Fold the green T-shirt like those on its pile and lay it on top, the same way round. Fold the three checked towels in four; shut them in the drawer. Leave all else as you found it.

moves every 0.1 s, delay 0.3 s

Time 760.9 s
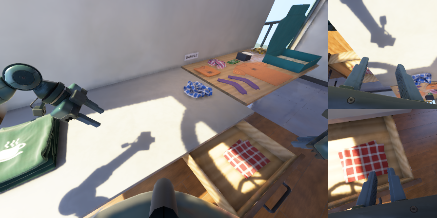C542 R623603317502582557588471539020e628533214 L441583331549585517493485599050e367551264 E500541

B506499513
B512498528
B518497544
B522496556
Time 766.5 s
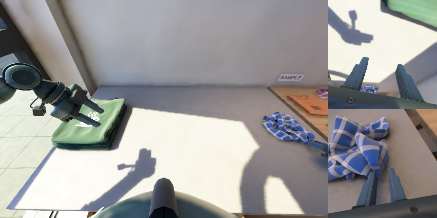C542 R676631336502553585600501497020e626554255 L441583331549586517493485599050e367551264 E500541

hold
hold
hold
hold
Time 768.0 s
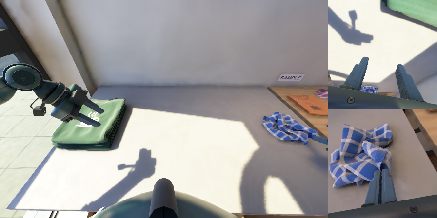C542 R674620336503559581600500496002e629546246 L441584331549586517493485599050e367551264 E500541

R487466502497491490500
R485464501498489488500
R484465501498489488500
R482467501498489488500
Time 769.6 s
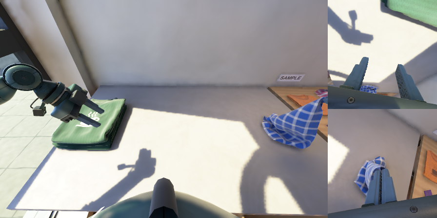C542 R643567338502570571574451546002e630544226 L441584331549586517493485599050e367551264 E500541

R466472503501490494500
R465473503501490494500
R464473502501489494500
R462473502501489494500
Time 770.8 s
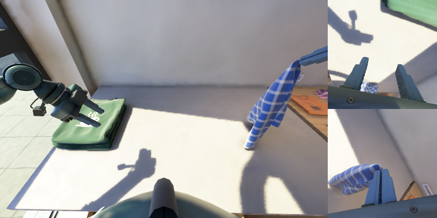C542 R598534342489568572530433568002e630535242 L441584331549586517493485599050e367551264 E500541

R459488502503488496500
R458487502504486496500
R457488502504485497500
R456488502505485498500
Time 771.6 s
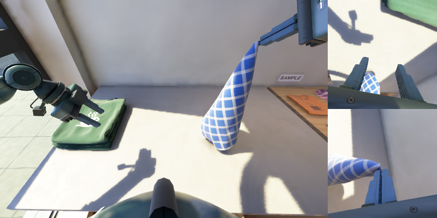C542 R560521344471564571494425566002e624523260 L441584331549586517493485599050e367551264 E500541

R454491501505486498500
R455493501505486498500
R455494502505485497500
R458495501504486498500
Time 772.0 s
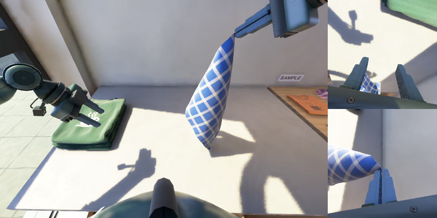C542 R542517345458561567478421557002e618518269 L441584331549586517493485599050e367551264 E500541

R464496501504489499500
R474498500503492499500
R483499500502494499500e492495506
R491499500
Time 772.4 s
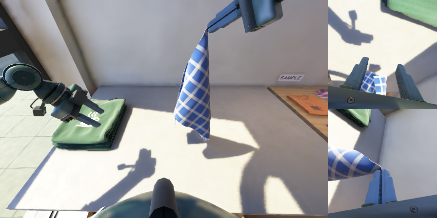C542 R523514346447559562464419547002e611515278 L441584331549586517493485599050e367551264 E500541

hold
hold
hold
hold
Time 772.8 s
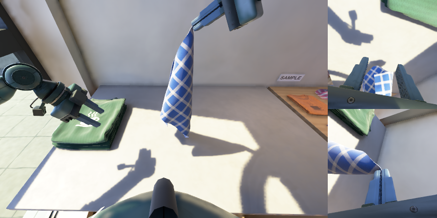C542 R517514346444558559460418542002e609513280 L441583331549586517493485599050e367551264 E500541

hold
hold
hold
hold
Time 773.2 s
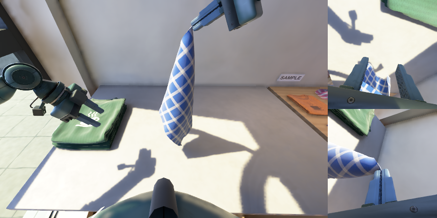C542 R517514346444558559460418542002e609513280 L441583331549586517493485599050e367551264 E500541

hold
hold
hold
hold
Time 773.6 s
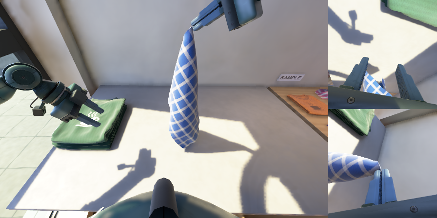C542 R517514346444558559460418542002e609513280 L441583331549586517493485599050e367551264 E500541

hold
hold
hold
hold
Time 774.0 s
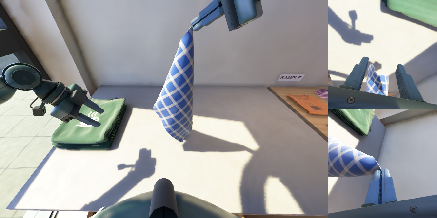C542 R517514346444558559460418542002e609513280 L441583331549586517493485599050e367551264 E500541

hold
hold
hold
hold
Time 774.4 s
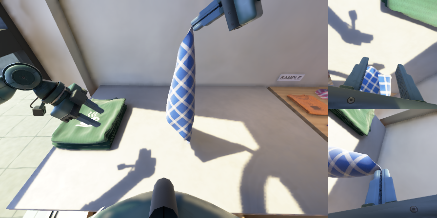C542 R517514346444558559460418542002e609513280 L441583331549586517493485599050e367551264 E500541

hold
hold
hold
hold
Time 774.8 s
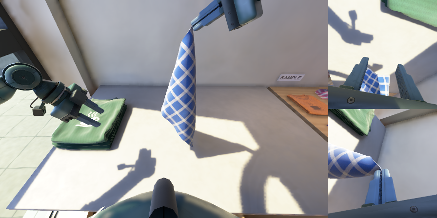C542 R517514346444558559460418542002e609513280 L441583331549586517493485599050e367551264 E500541

hold
hold
hold
hold
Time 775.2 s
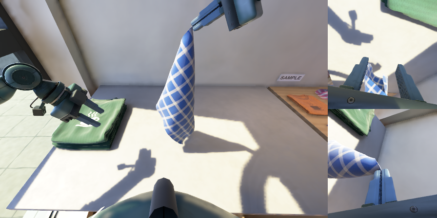C542 R517514346444558559460418542002e609513280 L441583331549586517493485599050e367551264 E500541

hold
hold
hold
hold
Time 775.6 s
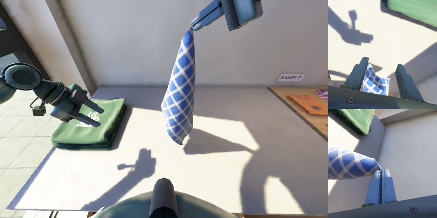C542 R517514346444558559460418542002e609513280 L441583331549586517493485599050e367551264 E500541

hold
hold
hold
hold
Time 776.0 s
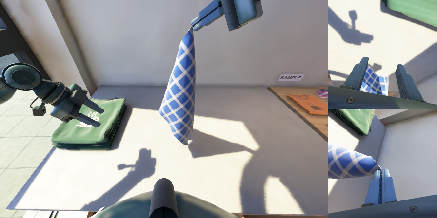C542 R517514346444558559460418542002e609513280 L441583331549586517493485599050e367551264 E500541

hold
hold
hold
hold
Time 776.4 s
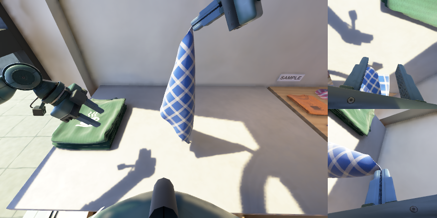C542 R517514346444558559460418542002e609513280 L441583331549586517493485599050e367551264 E500541

hold
hold
hold
hold
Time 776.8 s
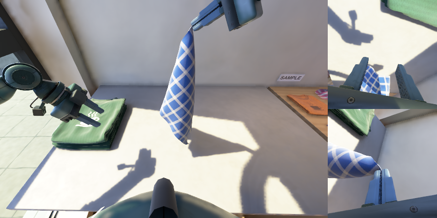C542 R517514346444558559460418542002e609513280 L441583331549586517493485599050e367551264 E500541

hold
hold
hold
hold
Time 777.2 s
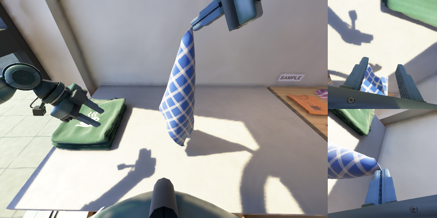C542 R517514346444558559460418542002e609513280 L441583331549586517493485599050e367551264 E500541

hold
hold
hold
hold
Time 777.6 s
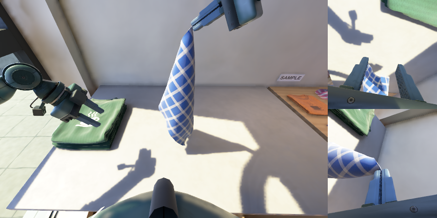C542 R517514346444558559460418542002e609513280 L441583331549586517493485599050e367551264 E500541

hold
hold
hold
hold
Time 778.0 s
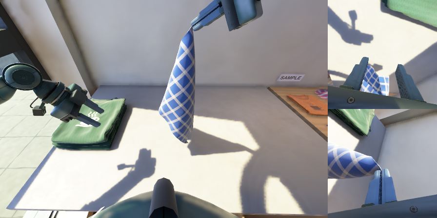C542 R517514346444558559460418542002e609513280 L441583331549586517493485599050e367551264 E500541

hold
hold
hold
hold
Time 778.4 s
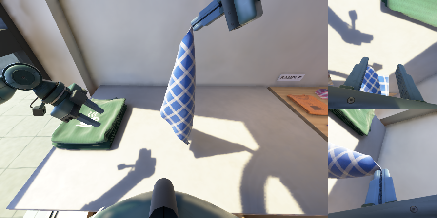C542 R517514346444558559460418542002e609513280 L441583331549586517493485599050e367551264 E500541

hold
hold
hold
hold
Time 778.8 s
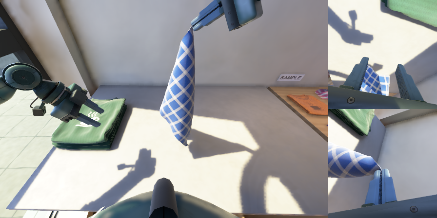C542 R517514346444558559460418542002e609513280 L441583331549586517493485599050e367551264 E500541

hold
hold
hold
hold
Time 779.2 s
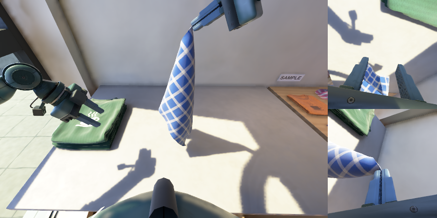C542 R517514346444558559460418542002e609513280 L441583331549586517493485599050e367551264 E500541

hold
hold
hold
hold
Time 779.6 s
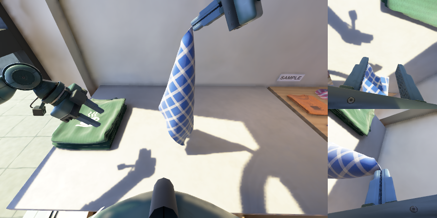C542 R517514346444558559460418542002e609513280 L441583331549586517493485599050e367551264 E500541

hold
hold
hold
hold
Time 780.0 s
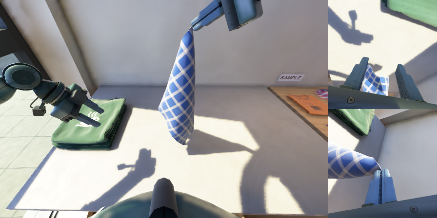C542 R517514346444558559460418542002e609513280 L441583331549586517493485599050e367551264 E500541

hold
hold
hold
hold
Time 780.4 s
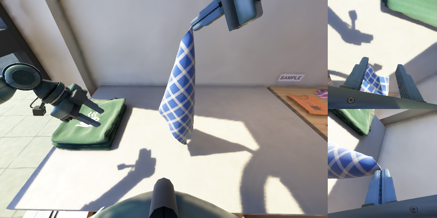C542 R517514346444558559460418542002e609513280 L441583331549586517493485599050e367551264 E500541

hold
hold
hold
hold
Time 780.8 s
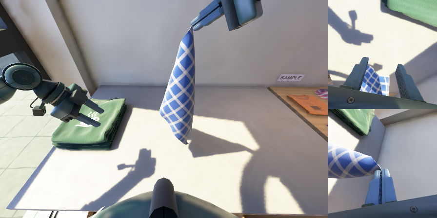C542 R517514346444558559460418542002e609513280 L441583331549586517493485599050e367551264 E500541

hold
hold
R499499499500498499500 L501500500500500498500
R499499498500495499500 L502500500500500496500
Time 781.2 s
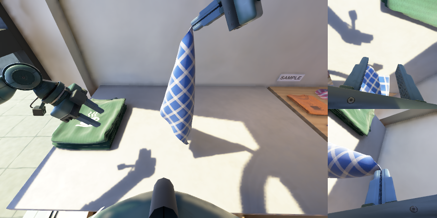C542 R517514346444558559460418542002e609513280 L441583331549586517493485599050e367551264 E500541

R499499498499491498500 L504501500500500493500
R500499498499489497500 L506501500500500491500
R499499497499488497500 L506500501500500490500
R499499496499488497500 L506500500500500490500
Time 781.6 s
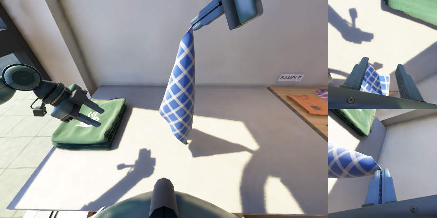C542 R517513346442558557458419541002e608513280 L441583331551584517493485599050e367551264 E500541

R499499496498488497500 L507501500500500490500
R499498496498488497500 L507501500501500490500
R499499496499488497500 L507501500501500490500
R499499496499487497500 L507500500500500490500
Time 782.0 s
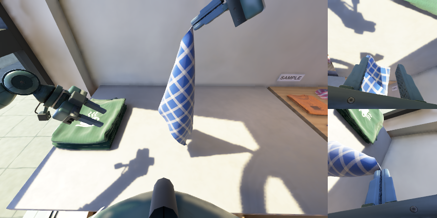C542 R516513344435562544448422533002e607515283 L444584331564575516491487599050e366553260 E500541

R500499496498488497500 L508500500500501490500
R500499496498488496500 L508501500500501490500
R500500496499488496500 L508501500500500490500
R499499495499488497500 L508500500500500490500
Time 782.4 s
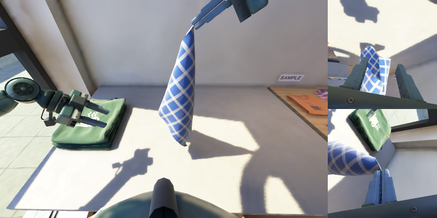C542 R516512342431566531439425525002e604516286 L447584331574565516489489599050e366554259 E500541

R500499495499488497500 L507500500500500490500
R500499495499488497500 L508501500500500490500
R500499496499488497500 L508501500500500490500
R499499496500488496500 L508501500500500490500
